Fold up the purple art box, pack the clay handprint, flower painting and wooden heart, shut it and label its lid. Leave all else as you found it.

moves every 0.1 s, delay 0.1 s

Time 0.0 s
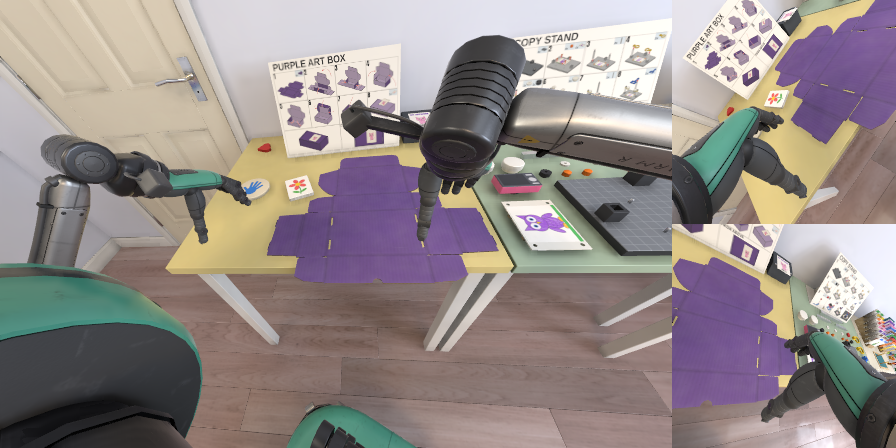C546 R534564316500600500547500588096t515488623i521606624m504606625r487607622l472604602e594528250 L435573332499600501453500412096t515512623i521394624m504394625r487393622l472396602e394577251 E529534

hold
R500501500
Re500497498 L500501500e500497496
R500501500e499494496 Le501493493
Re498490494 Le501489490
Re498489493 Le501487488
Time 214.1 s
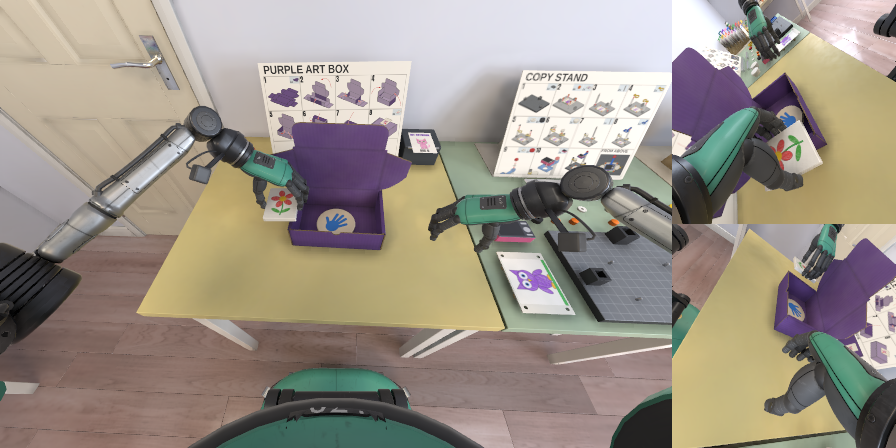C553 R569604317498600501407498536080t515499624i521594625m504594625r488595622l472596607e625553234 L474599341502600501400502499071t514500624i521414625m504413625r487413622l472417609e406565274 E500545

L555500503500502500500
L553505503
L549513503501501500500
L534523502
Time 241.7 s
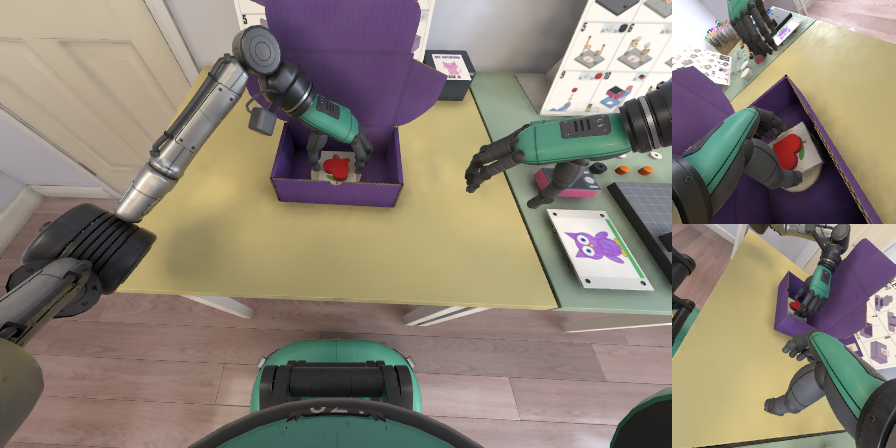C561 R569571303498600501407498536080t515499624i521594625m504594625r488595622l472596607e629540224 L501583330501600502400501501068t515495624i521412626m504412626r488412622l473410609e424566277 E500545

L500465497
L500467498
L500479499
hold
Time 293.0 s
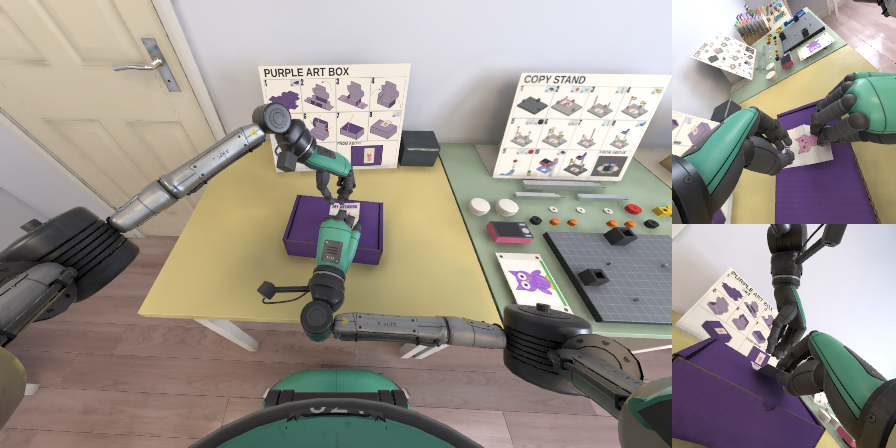C553 R503601326519559579510419558000t513541624i520550624m504553625r488546620l473550610e576588263 L502598342504600492402502481007t515464624i521442625m504442625r487441621l472439609e420562285 E500545

L508517497
L503517498
L501515499
L501509500
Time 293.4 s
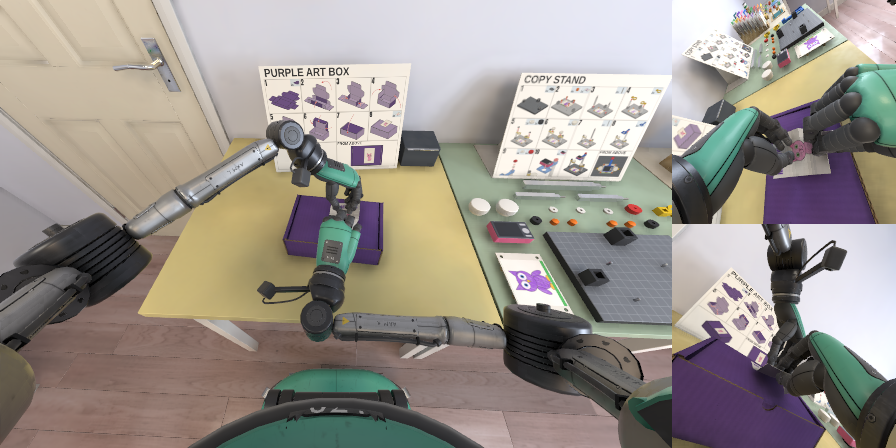C553 R503601326519559579510419558000t513541624i520550624m504553625r488546620l473550610e576588263 L504605341504600492402502481007t515464624i521442625m504442625r487441621l472439609e421564284 E500545

hold
hold
L499501500i500499501
Rt507524489m501488493 L499502500i500498501
L499503500
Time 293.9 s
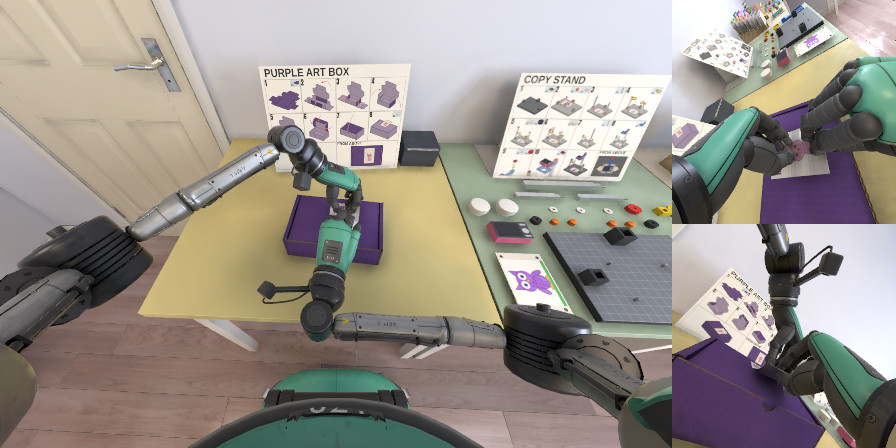C553 R503601326519559579510419558000t514541623i520550624m505553625r488546620l473550610e576588263 L504605341504600492402502481007t515464624i521443625m504442625r487441621l472439609e421565284 E500545

L500505500t499500500
Rm497486492 L500506500
hold
L499506500t500501500i500497501
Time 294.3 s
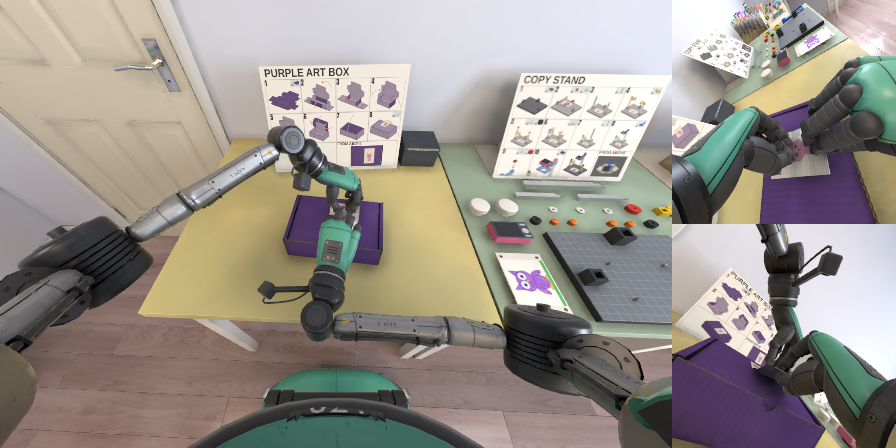C552 R503601327519559579511419558000t514541624i520550624m506552624r488546620l473550610e576588263 L505606341504600492402503481007t515464624i521443625m504442625r487441621l472439609e422565284 E500545

Rt507524489m500488493 L499507500
hold
hold
R500500501500500500500
Lt501502501
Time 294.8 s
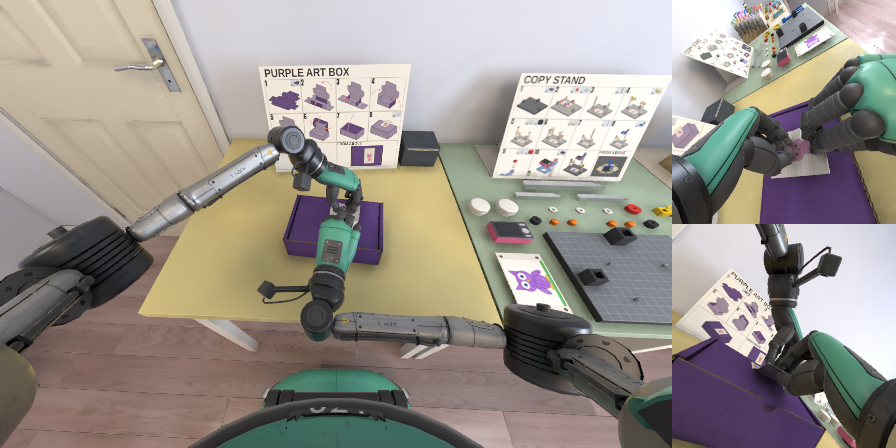C552 R503601327519558579510419558000t514541624i520550624m504552624r488546620l473550610e576588264 L505606342504600492402503481007t514464624i521442626m504442625r487441621l472439609e422565284 E500545

hold
Li500498500
Rt507521491i500486494m501490495
R501501500t503509497i500494498m500496498
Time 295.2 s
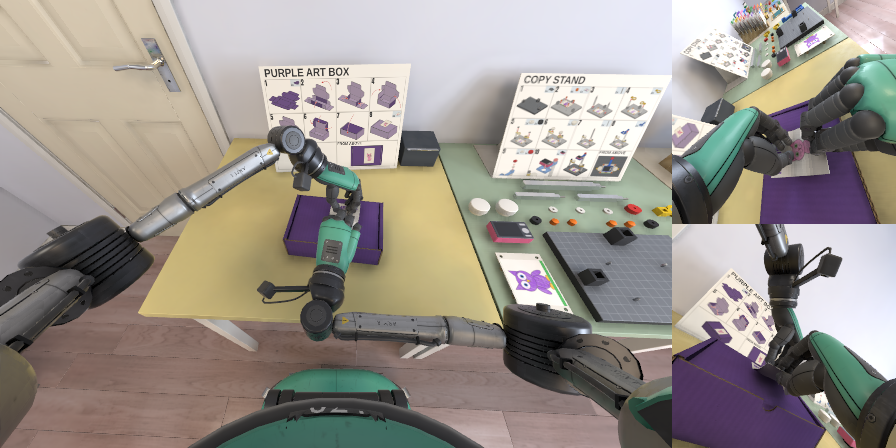C552 R502601327519558579510419558000t514541624i520550624m504552624r488546620l473550610e576588263 L504606342504600492402502481007t515464624i521441626m504442625r487441621l472439609e422565284 E500545

Rt500499500i501500500m500501500 L500507499
Rt500498500i502502500r500501500l500501500 Lt501503502
Rt500498500i501502500m500501500r500502500l500503500 Li499500500
Rt500498500i500502500m500502500r500504500l500504500 Lt501503501i499500500
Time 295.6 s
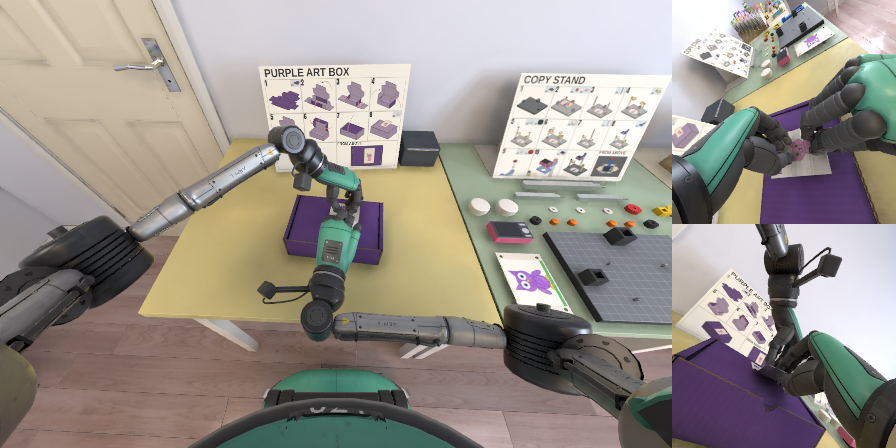C552 R503601327519558579510419558000t514540624i520552625m504554625r488547620l473550610e576588263 L505606342504600492402502481007t515464625i521441625m504442625r487441621l472439609e422565284 E500545

Rt500495500i500505500m500505500r500506500l500505500 Li500501500
Rt501487500i500511500m500509499r500516501l500512500 Li501500500m500499500
R500500500t501484500i500512500m500510500l500515500 Li501500500
Rt500483501i501509501r499512501l500512500
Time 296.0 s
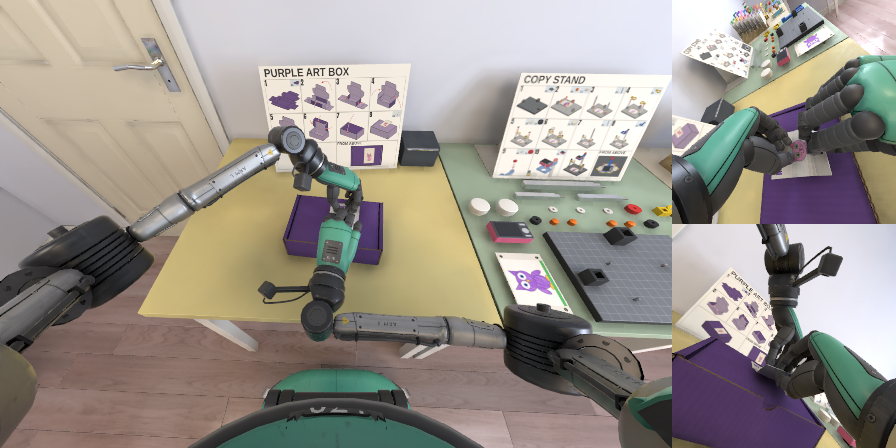C553 R503601327519558579510419557009t516536623i520559624m504560624r488558620l473559610e576588263 L505606342504600492402503481008t515465625i521442625m504443625r487441621l472439609e422565284 E500545

Rt499490501m500504501r499506501 Lm500498501
Rt500500501l499503500
Rt500504500i500501500 L498505499i500501500
Rt500504500 L499506499m500498501
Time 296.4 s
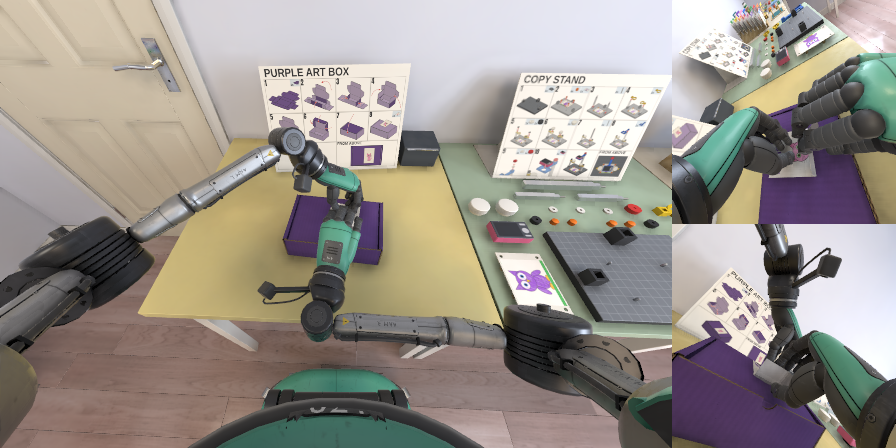C553 R503601326519559579510419558027t515524624i521566625m504566625r487566621l473569610e576588263 L505606341504600492402502481008t515465625i521441625m504442625r487441621l472439609e422565284 E500545

L499507500
Lt500503500
Lm500497502
hold
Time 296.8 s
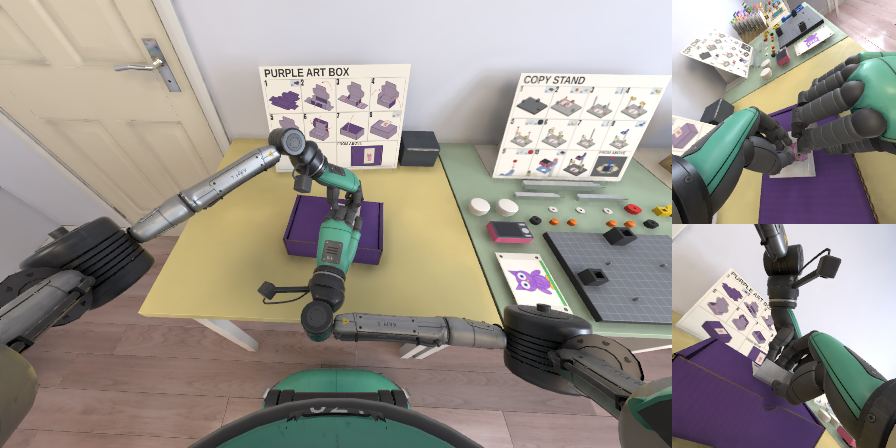C552 R503601327519558579510419558024t515527624i521566625m504566625r487566621l472569610e576588263 L505607342504600493402503481008t515465624i521442625m504442624r487441621l472439609e422565284 E500545

hold
hold
R500501501499501500500 L498507499t500497499i500502499m500499501
Lt500492498i500504499m500501500
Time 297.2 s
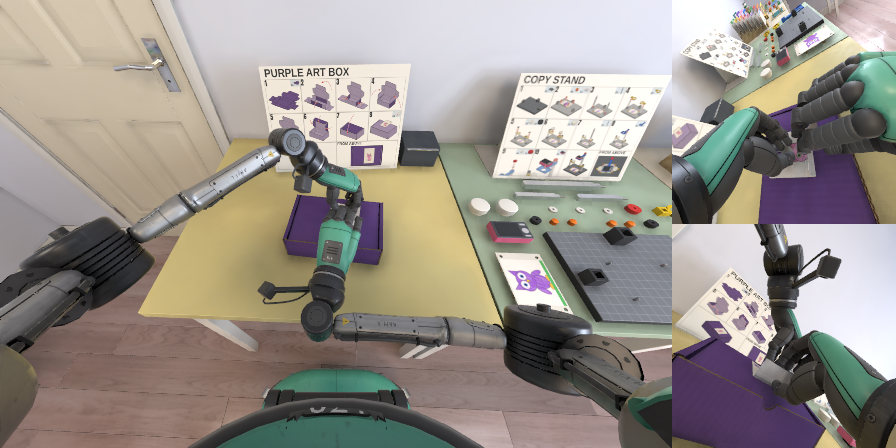C552 R503601327519558579510419558024t515527624i521566625m504566625r487566621l472569610e576588263 L505607342504600493402503481008t515466624i521442625m504443624r487441621l472439609e422565284 E500545

R500500500 Lt501490498i500505499
R500500497 Lt501490497i500504499
R499500492 L498507499t499505502i500496501m500498502
R498501489
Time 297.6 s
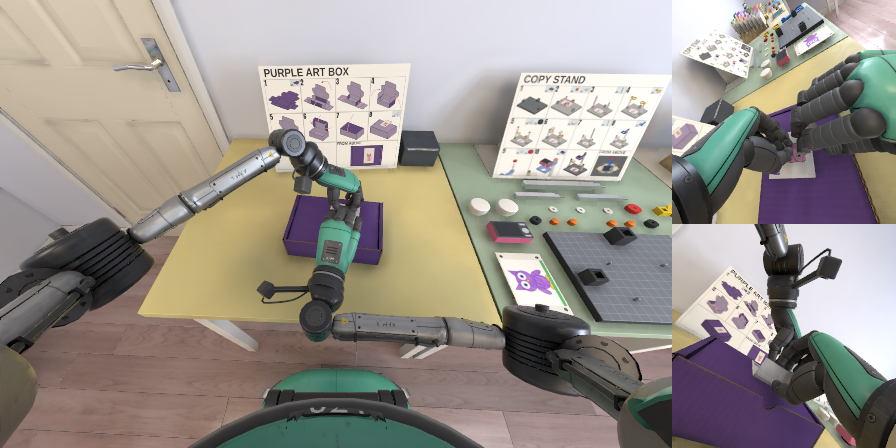C553 R503602325519559578511419558024t515527624i521566625m504566625r487566621l472569610e575589263 L505607341504600493402503481000t516457622i521446624m504444623r487441621l472439609e421565283 E500545

R497500488e499505492 L497507499t499507502m500497503
R497500488e498508486 L497508500t499507502m500496503
R497501486e498508486 Lt499508502
R497501483e498509485 Lt499508502m500495503
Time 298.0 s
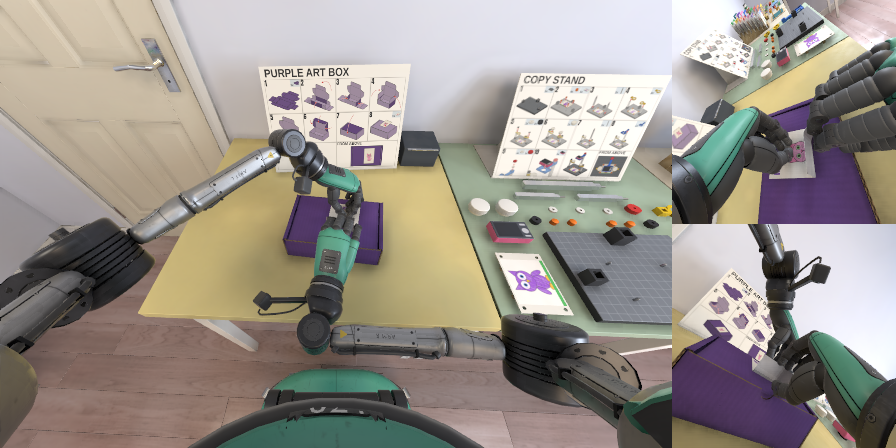C552 R502602320519559578511419558024t515527624i521566625m504566625r487566621l472569610e575592258 L505607342505600493402503481002t516460623i521442625m504444624r487441621l472439609e422565284 E500545

R496501482e497510482 Lt499509502i500499501m499495504
R497501488e498508486 Lt499510502
Re499503494 Lt499511502m499494504
Lt499509502
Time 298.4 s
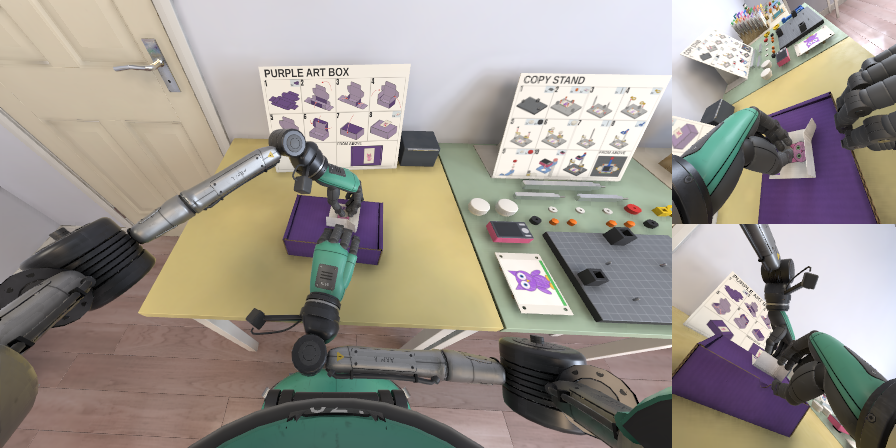C552 R500602314519559578511419558024t515527624i521566625m504566625r487566621l472569610e574594253 L505607342505600493402503481005t515463624i521441626m504444624r487441621l472439609e422565284 E500545

Li500500499m500493504
R500500501 Lt499508502
L497508500m500492504
R505499502498499500500
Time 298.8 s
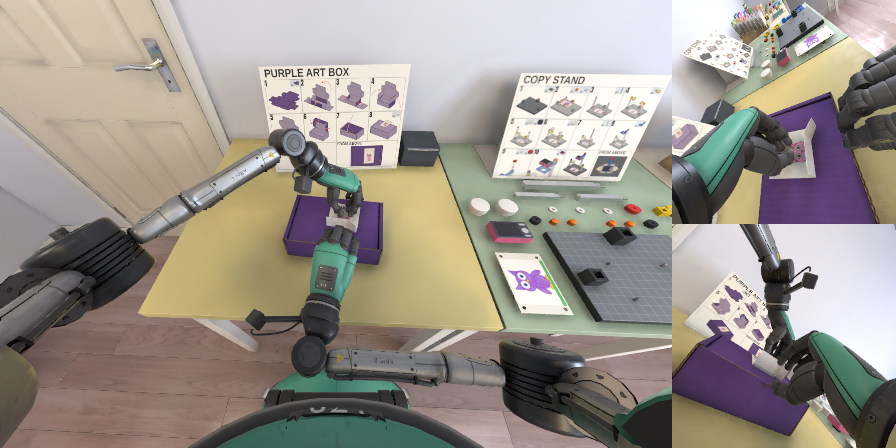C552 R500602314519559578511419558024t515527624i521566625m504566625r487566621l472569610e574594253 L505607342505600493402503481007t515464624i521442625m504444624r487441621l472439609e422565284 E500545

R518496505492497502500 Lt499508502m500491504
R530492508487496504500
R535490509485495505500 Lm500491504
R533492509486495504500
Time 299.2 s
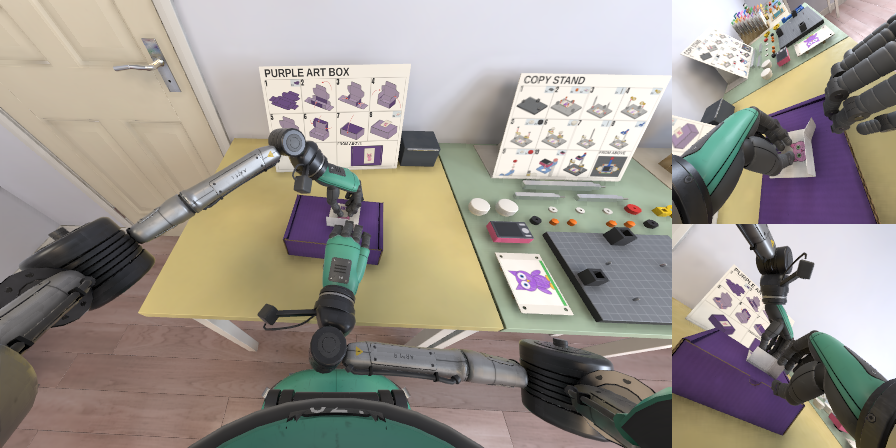C552 R509600316514569571511428568024t515527624i521566625m504566625r487566621l472569610e586590251 L505607342504600493402503481008t515465624i521442625m504443625r487441621l472439609e422565284 E500545

R528496511489496503500e532482499 Lt498507502
R523501513493498501500e525484500 L498508499m499490505
R519505514e518488499
R517508515e514491498 Lm499490504
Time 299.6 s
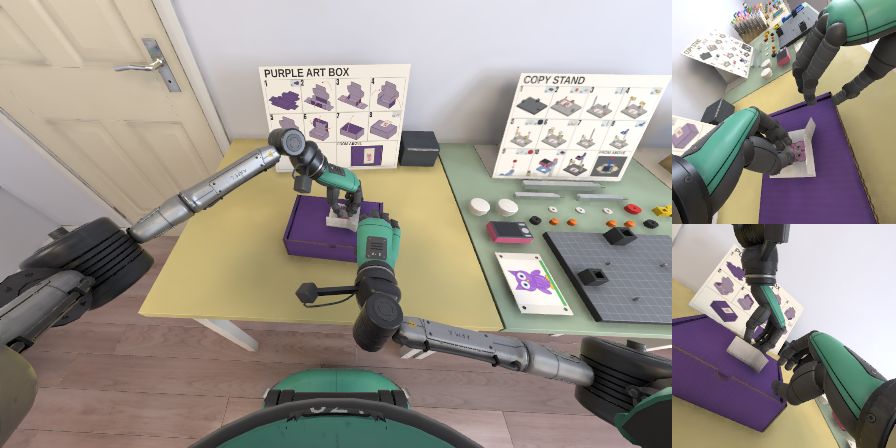C552 R520599320508579561510438578024t515527624i521566625m504566625r487566621l472569610e598584251 L505607342504600493402503481008t515465625i521442625m504442625r487441621l472439609e422565284 E500545

R516510515e512492498 Lt499506501
R513509513e510493499 L498508500
R507505508
hold
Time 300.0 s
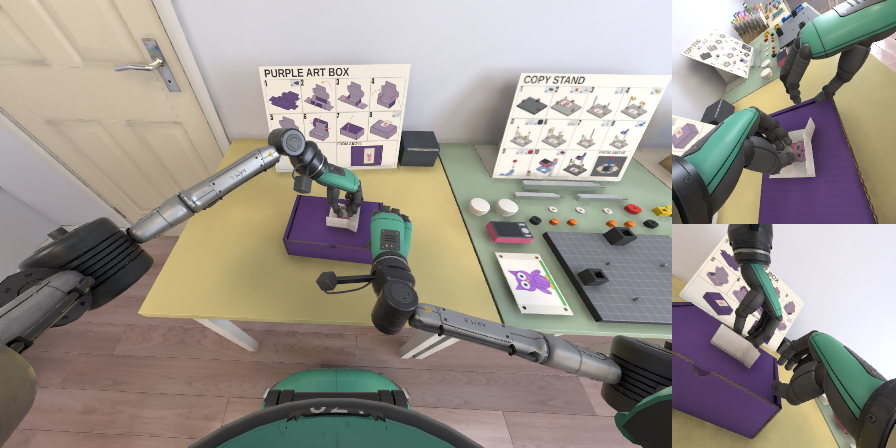C552 R526603325508579561510438578024t515527624i521566625m504566625r487566621l472569610e602581250 L505606341504600493402503481008t515465625i521442625m504442625r487441621l472439609e422565284 E500545

R500500501
Lm500489504
Lt499506501
hold
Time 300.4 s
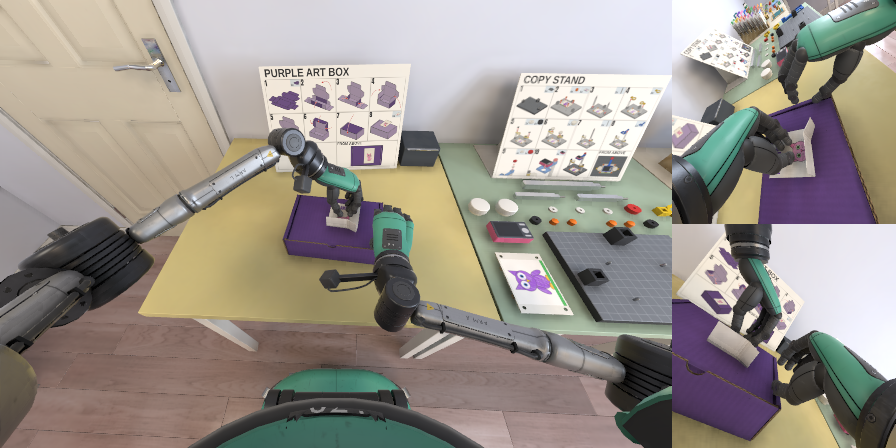C552 R526603325508579561510438578024t515527624i521566625m504566625r487566621l472569610e602581250 L505606342504600493402503481008t515465625i521442625m504442625r487441621l472439609e422565284 E500545

R500501501
R500502502
hold
hold
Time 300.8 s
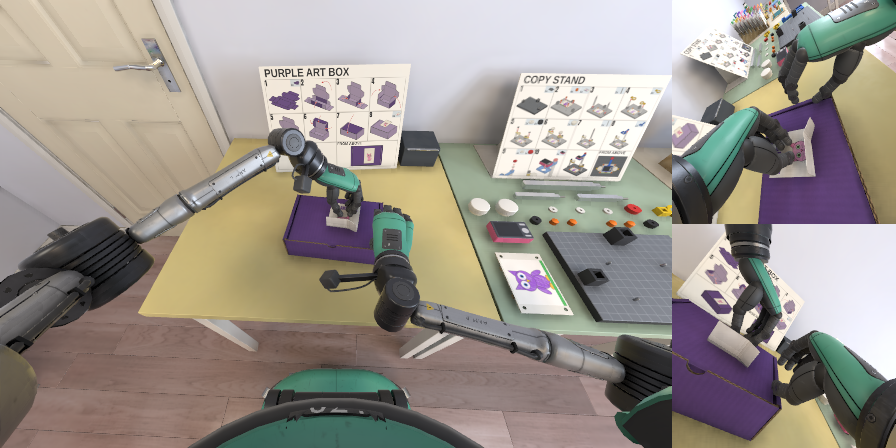C552 R526603325508579561510438578024t515527624i521566625m504566625r487566621l472569610e602581250 L505606342504600493402503481008t515465625i521442625m504442625r487441621l472439609e422565284 E500545

hold
hold
R500502501
R500504501
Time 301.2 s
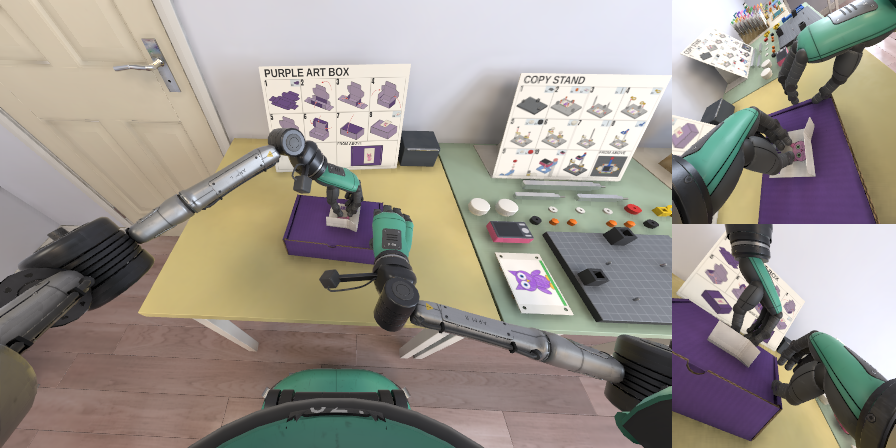C552 R526603325508579561510438578024t515527624i521566625m504566625r487566621l472569610e602581250 L505606342504600493402503481008t515465625i521442625m504442625r487441621l472439609e422565284 E500545

R500505501 Lt499506500m499489504
R500505501
R500505501
Lm500489505
